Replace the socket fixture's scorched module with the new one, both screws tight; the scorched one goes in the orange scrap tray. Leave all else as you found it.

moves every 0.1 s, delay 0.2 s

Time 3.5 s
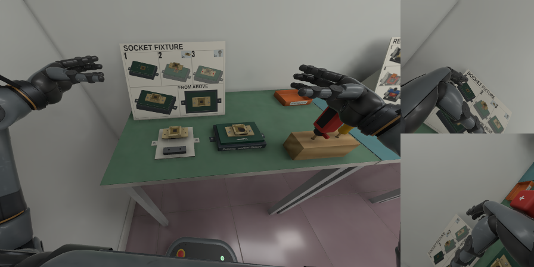C546 R561535329410497544544503590096t517487622i529606624m506607625r482607621e606604229 L427535347585508553553503415096t517513622i529394624m506393625r482393621e395604248

hold
B495500499
B483500496
B468500491
B456501487
B448501484
B446501486
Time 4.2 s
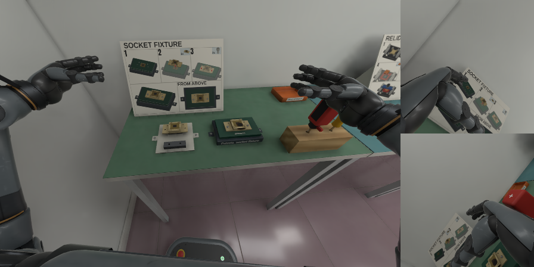C546 R561535328410497544544504590096t517487622i529606623m506607625r482607621e606604231 L427535347585509552552503415096t517513622i529394623m506393625r482393621e395604249

B450501488
B459500490
B472500493
B487500497
hold
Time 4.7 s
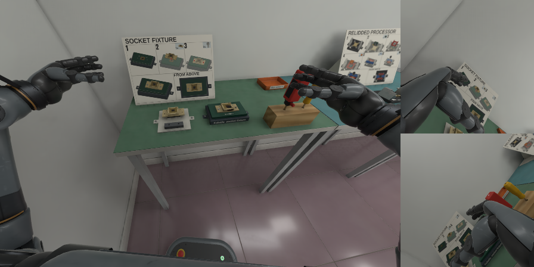C545 R561534329410497544544503590096t517487622i529606623m506607625r482607621e606604231 L427534347585508553553503415096t517513622i529394623m506393625r482393621e395604251

hold
hold
hold
hold
hold
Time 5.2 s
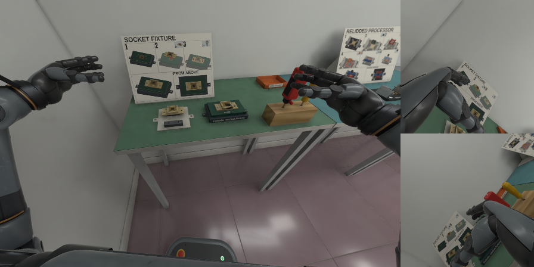C546 R561535329410497544544503590096t517487622i529606623m506607625r482607621e606604228 L427535347585508553553503415096t517513622i529394623m506393625r482393621e395604248

hold
hold
Lm500512501r501507501
Lm500543489r503532498
Li500501500m500558465r505560475
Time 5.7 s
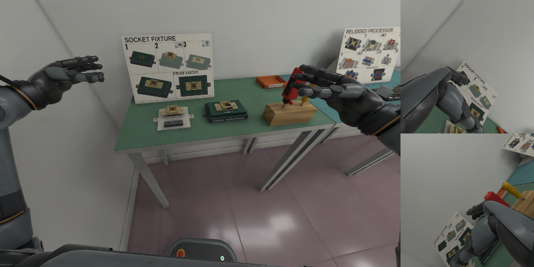C546 R561535329410497544544503590096t517487622i529606623m506607625r482607621e606604229 L427535347585508553553503415096t517513622i529394623m506394625r482393621e395604248

Lm500542456r504555450
Lm500518468r502529455
hold
Lm500502493r500501493
Lr500500495
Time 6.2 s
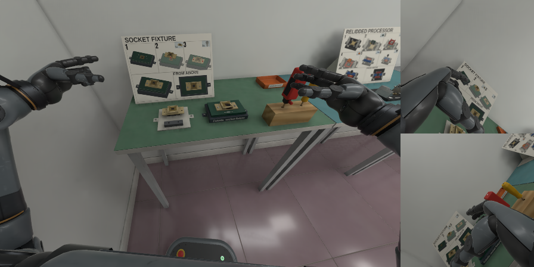C546 R561535329410497544544503590096t517487622i529606623m506607625r482607621e606604229 L427535347585508553553503415071t517513622i529395624m506455581r487460574e395604248

R504501499499501499500t500504501i500496501m500495500r500495500 L503503500t500495501i499510501m500500497r500499496
R512504496498504498500t500510502i499490501m500489500r501490500 L510511501t500490502
R519508495497507497500t500510501m500488500r501488500 L517520502499501501500t500491501i499508501
R524511496496510495500m500495500r500495500 L525528503499502502500t500493500i500505500
R526511500494512494500t500504500i500496500m500496500r500496500 L529533504499501503500t500495500
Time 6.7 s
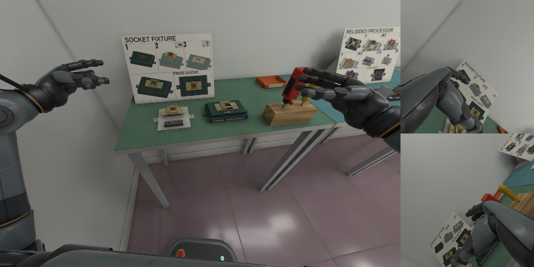C546 R565536328412500548548504588088t517494624i528598625m506599625r483599621e606604227 L430538348585509552552503415059t517506623i528405625m506456575r487460567e396605247

R524511505493513493500t500504501m500498500 L532536504499501503500t500493501i500508501m500500499r500500499
R520511510494514493500t500513501i499492501m500495500 L533537505498502503500t500498500i500501500e515512489
R518511513494514493500t500502500i500499500m500499500r500499500 L534535506498502503500i500499500
R516510514493514493500t500508500i500495500m500498500 L537531507498502503500
R516509515493514493500t500495499i500502499m500501500 L541526509497503504500m500500501
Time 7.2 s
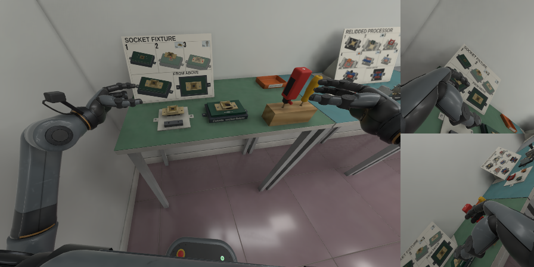C546 R578543331427516566568506573069t517506624i527590625m506592625r483593621e609599219 L447557350586514550550503413048t517498624i527411625m506456574r487460566e403611241

R515509515494513493500 L544518512497504506500i500499500e508504523
R515510516494513493500i500503500 L545510515496504507500r500500501e509502536
R514510516494514494500t500497500 L546501517496504507500e509498546
R513508515494513494500 L546493518496504508500e510493554
R511507513495511494500 L544486519495505508500e512487559
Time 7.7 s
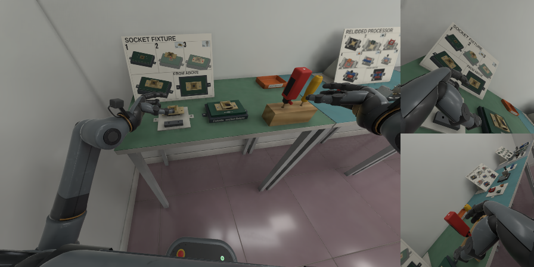C546 R587549340449533580585504553074t517502624i528592625m506593625r483593621e617590223 L471568357587525543544503410050t517499623i528409625m506456575r487460567e408614249

R508506509496508496500 L543481519495505508500e515481560
R505503505497505498500 L542480518496504508500e518478556
R503501502499502499500 L539481516496504507500e519476550
L533484514497504506500e518477540
L524488511498503505500e515482528
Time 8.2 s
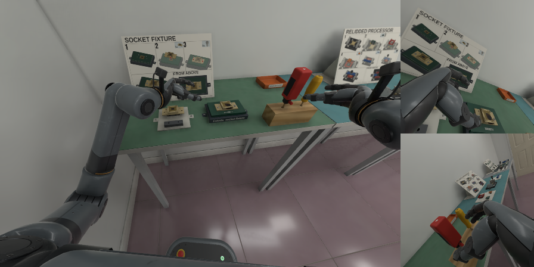C546 R593552345465542584592500538075t517501624i528592625m506593625r483593621e621582229 L495560367585541533535501406050t517499623i528409625m506456575r487460567e416606280

L515492506
L506496502499500501500
hold
hold
hold
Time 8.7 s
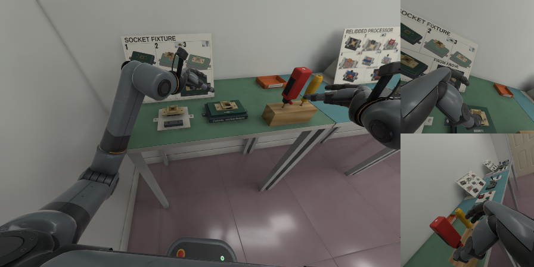C546 R593552345465542584592500539075t517501624i528592625m506593625r483593621e621582229 L504556371583547528532500405050t517499623i528409625m506456575r487460567e423598294

hold
R497501507500503500500t500504500i500495500m500495500r500495500
R494502514500506500500
R492502522499509500500t500504500 L500500501
R491503526499511500500t500508500i500496500m500498500
R491503526500511500500t500501500i500499500
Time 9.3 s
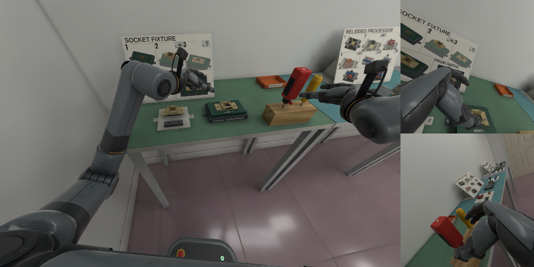C546 R591553349470542586594500533068t517504624i527588625m506588625r484589621e622580233 L504556371583547528532500405050t517499623i528409625m506456575r487460567e422597294

R492502524500509500500i500501500
R493502521500506500500t500498500
R495503518500503500500e496495521
R496503516e499491513
R497502513m500501500e499493510
